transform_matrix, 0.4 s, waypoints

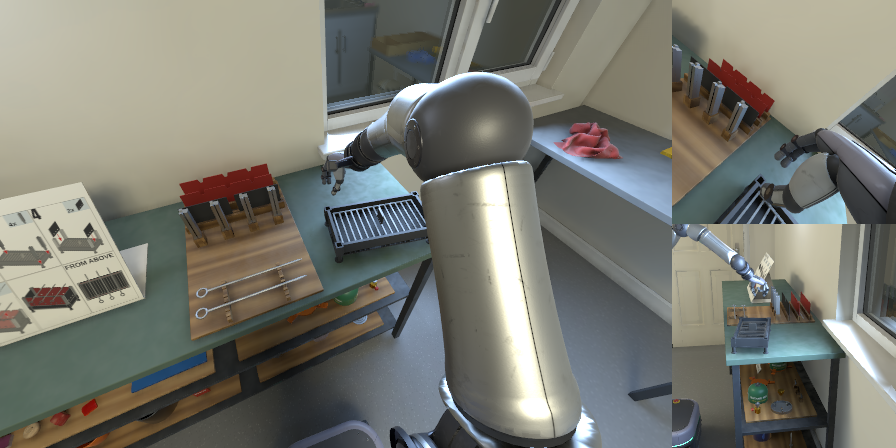R 619 -172 195, 0 26 -97, 99 10 3, 30, tips 12 18 104, 20 61 105, 6 61 105, -8 33 55. Base. Head -18 48. Camera 126 -26 623, 64 -21 -74, -31 -95 0
matrix: -0.103 0.995 0.002 0.619 0.961 0.099 0.257 -0.172 0.255 0.028 -0.966 0.195; gripper: 0.030; thumb: 0.012 0.018 0.104; index: 0.020 0.061 0.105; middle: 0.006 0.061 0.105; ring: -0.008 0.033 0.055
base: 0.000 0.000 0.000
head: -0.315 0.838

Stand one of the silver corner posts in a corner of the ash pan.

matrix: -0.104 0.995 0.004 0.617 0.961 0.100 0.260 -0.173 0.258 0.031 -0.966 0.196; gripper: 0.031
base: 0.012 0.018 -0.003
